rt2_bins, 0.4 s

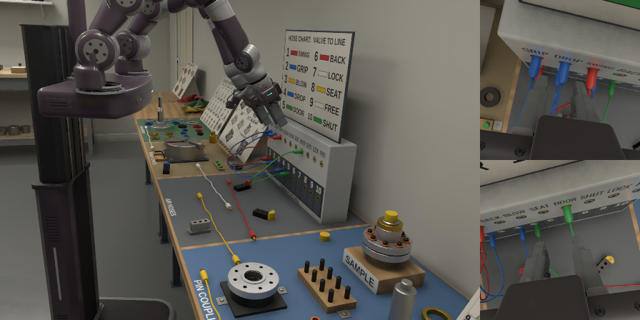R 581 -77 285, 52 13 -85, 25 -97 0, 29. L 552 125 239, 52 18 -84, 33 -94 0, 29. Base. Camera 422 -1291 550, 3 95 -31, 100 -2 4

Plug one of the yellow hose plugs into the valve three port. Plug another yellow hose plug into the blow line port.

0 88 97 118 129 128 78 175 92 135 131 130 128 163 175 128 128 128
